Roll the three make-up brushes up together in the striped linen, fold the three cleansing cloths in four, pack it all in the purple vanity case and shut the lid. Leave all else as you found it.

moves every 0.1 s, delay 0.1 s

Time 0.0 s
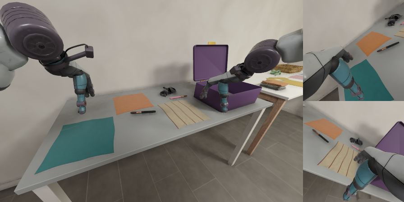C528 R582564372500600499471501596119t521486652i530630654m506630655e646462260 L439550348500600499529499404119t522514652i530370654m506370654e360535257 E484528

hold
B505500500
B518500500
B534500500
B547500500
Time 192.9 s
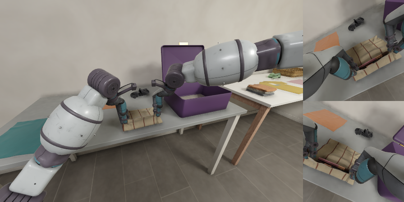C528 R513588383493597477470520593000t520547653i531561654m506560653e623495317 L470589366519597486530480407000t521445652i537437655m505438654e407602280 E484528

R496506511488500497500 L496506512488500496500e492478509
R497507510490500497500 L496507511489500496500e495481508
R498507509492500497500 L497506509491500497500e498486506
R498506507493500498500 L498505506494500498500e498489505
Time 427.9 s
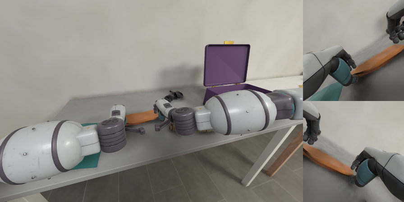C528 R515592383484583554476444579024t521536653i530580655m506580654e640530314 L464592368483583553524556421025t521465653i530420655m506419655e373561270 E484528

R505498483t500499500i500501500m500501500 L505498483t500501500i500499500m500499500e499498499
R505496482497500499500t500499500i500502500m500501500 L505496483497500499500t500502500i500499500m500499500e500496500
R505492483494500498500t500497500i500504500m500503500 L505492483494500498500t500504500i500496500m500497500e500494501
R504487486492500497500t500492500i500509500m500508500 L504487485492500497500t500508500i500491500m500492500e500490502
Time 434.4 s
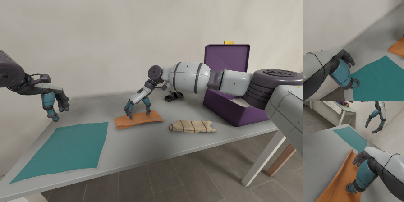C528 R487592384500600500406500466080t521508654i530608655m506608654e603532336 L401568353500600500523500403056t521480653i530404655m505404655e348545232 E484528

R500503500 L500499500
R500504500
R500504500
R500504500
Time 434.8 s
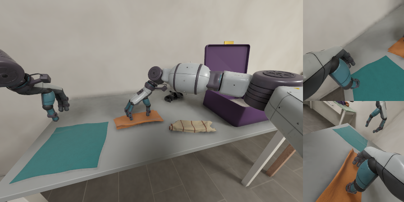C528 R487594384500600500406500466080t521508654i530608655m506608654e603533336 L401568353500600500523500403056t521480653i530404655m505404655e348545232 E484528

R500503500
R500503500
R500503500
R500503500
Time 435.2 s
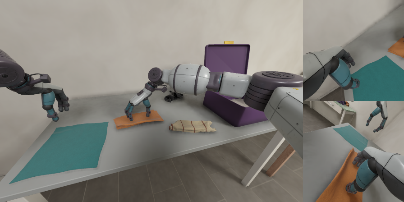C528 R487595384500600500406500466080t521508654i530608655m506608654e603533336 L401568353500600500523500403056t521480653i530404655m505404655e348545232 E484528

R500503500
R500503500
R500503500
R500500500t501500500
hold
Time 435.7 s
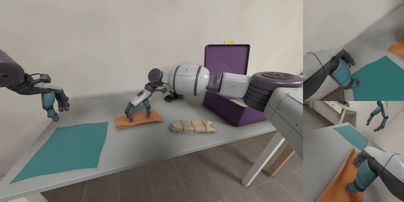C528 R487596384500600500406500466080t521507653i530608655m506608654e603534336 L401568353500600500523500403056t521480653i530404655m505404655e348545232 E484528

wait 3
Rt500501500
hold
R500502500
R500504500
R500505500
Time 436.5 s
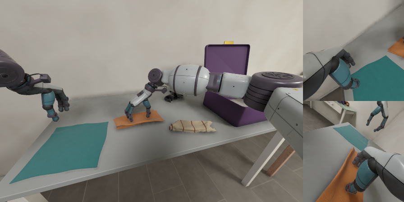C528 R487596384500600500406500466080t521507653i530608655m506608654e603534336 L401568353500600500523500403056t521480653i530404655m505404655e348545232 E484528

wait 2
R500506501m500501500
hold
R500505500
Rm500501501
Rt500502500
hold
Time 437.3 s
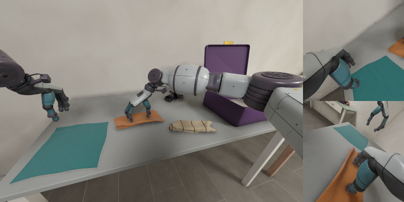C528 R487596384500600501406500466080t521507653i530608655m506608654e603534336 L401568353500600500523500403056t521480653i530404655m505404655e348545232 E484528

hold
Rt500503500i500499500m500499501
R500505501499499500500t500505500i500497500m500499500
R500506501t501511500i500493500m500496500
Rt501519499i500488500m500493499
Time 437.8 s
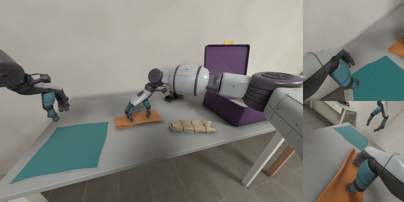C528 R487596384500600500406500465078t521508653i530606655m506608654e603534336 L401568353500600500523500403056t521480653i530404655m505404655e348545232 E484528

Rt501526498i499485499m500490499
Ri500487499m500491499
R500505500t501512499i500492499m500494500
Rt500499500i501500500m500499500
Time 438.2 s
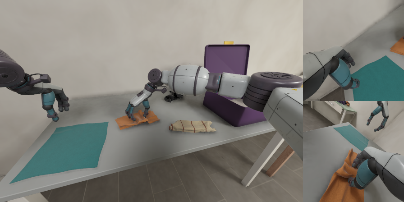C528 R487596384500600500406500465043t522531652i530591654m506597653e603534337 L401568353500600500523500403056t521480653i530404655m505404655e348545232 E484528

Rt500488502i500508501m500504501
Rt499482502i500511501m500506501
Rt499482502i500511501m500506501
Rt500484500i500507500
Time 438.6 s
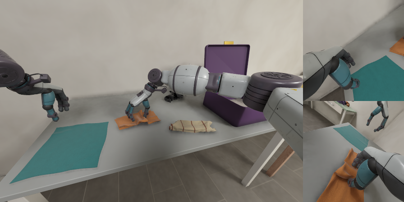C528 R487596384500600500406500465056t521523653i530599655m506600654e603534337 L401568353500600500523500403056t521480653i530404655m505404655e348545232 E484528

Rt500487500i500502500
Rt501490500
Rt501493500
Rt501496500i500499500
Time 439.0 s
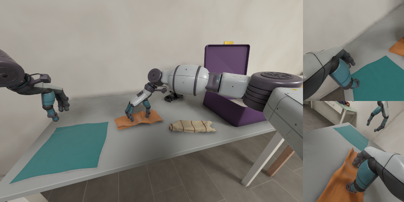C528 R487596384500600500406500465072t521510653i530603655m506602654e603534337 L401568353500600500523500403056t521480653i530404655m505404655e348545232 E484528

Rt501501500
Rt501510500i500495500m500498500
Rt501517500i500491500m500496500
Rt501520499i500490499m500494499
Ri500492499m500494499
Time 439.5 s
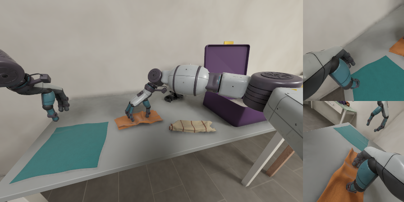C528 R487596384500600500406500465066t521513653i530599655m506601654e603534337 L401568353500600500523500403056t521480653i530404655m505404655e348545232 E484528

Rt501509499m500495499
Rt500502500i499500500m500498500
R499505500499500500500t500498501i500502501m500500501
Rt500492501i500507501m500504501
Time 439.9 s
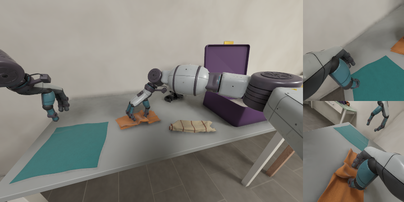C528 R487596384500600500406501465047t522526652i530591654m506595653e603534337 L401568353500600500523500403056t521480653i530404655m505404655e348545232 E484528

R500505500t500491501i500507501m500504501
Rt500491500i500508500m500504500
Rt500492501i500506500m500503501
Rt500493501
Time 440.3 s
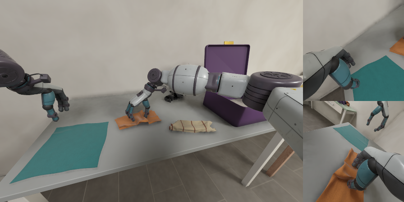C528 R487596384501600500406500465058t521520653i530598655m506598654e602534337 L401568353500600500523500403056t521480653i530404655m505404655e348545232 E484528

Rt500496501i500501500m500500501
Rt500498500i500501500m500501500
Rt501506500i500497500m500499500
Rt501512498i500493499m500497499
R501506500t501518498i500490499m500495499
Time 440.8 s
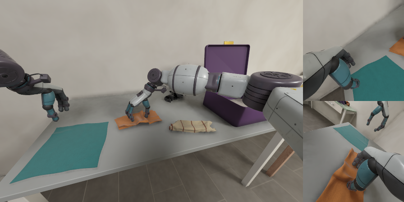C528 R487596384501600500406501465063t521516654i530601655m506599654e602534337 L401568353500600500523500403056t521480653i530404655m505404655e348545232 E484528

Ri500492499m500495499
Rt501509499m500496500
R500506500t501502500i500499500m500498500
Rt500495501i500501501m500500501
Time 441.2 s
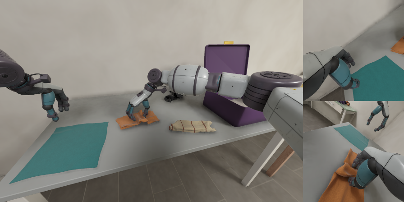C528 R487596384501600500406501465041t521531652i530591654m506594653e602534337 L401568353500600500523500403056t521480653i530404655m505404655e348545232 E484528

Rt500491502i500503501m500502501
Ri500502501m500500501
Rt500491502
R501506501t500491501i500501500
Rt500491500
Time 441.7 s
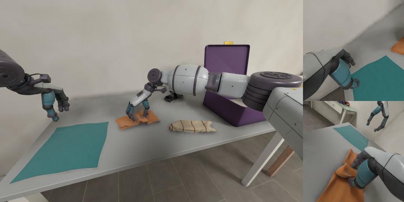C528 R487596384501600500406500465045t521527653i530593655m506593654e602534337 L401568353500600500523500403056t521480653i530404655m505404655e348545232 E484528

Rt500491500
hold
Rt500494501
hold
Rt501497501
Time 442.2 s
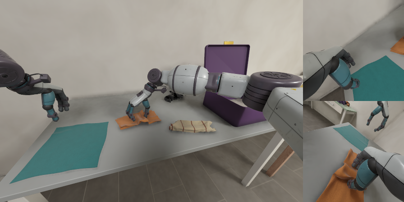C528 R487596384501600500406500465052t521520653i530593654m506593654e602534337 L401568353500600500523500403056t521480653i530404655m505404655e348545232 E484528

Rt501502500i500499500m500499500
R501506501500500501500t501510499i500495499m500497499
Rt501518497i500490498m500494498
R501506500t502526495i500485497m500492498
R500506499499500502500t502523495i500487498m500492499
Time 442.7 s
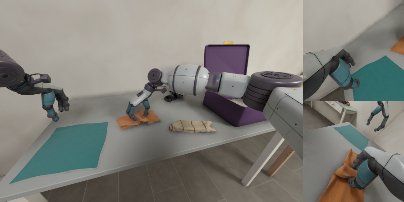C528 R487596385501600500406501465036t521531652i530586653m506589653e602534337 L401568353500600500523500403056t521480653i530404655m505404655e348545232 E484528

Ri500491499m500493500
Rt500502500i500496500
R501504501t499495502i500500501
R501505501t499494503m500499501
